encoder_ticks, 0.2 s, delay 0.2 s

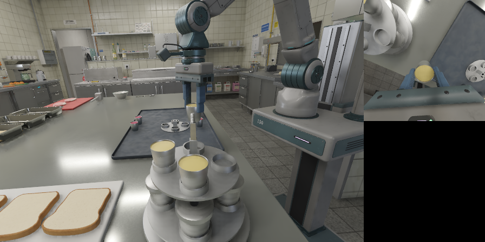R joints -5 22 3 104 -2 54 -8, 541 61 1039, 1 0 -100, 29 -96 0, 46. Torso joints 545. Camera 728 522 1170, -29 -90 -33, -95 32 -5
1995,2296,2085,3227,2030,2665,1954,46,545

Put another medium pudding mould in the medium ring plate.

1890,2375,2088,3070,2030,2746,2051,36,546
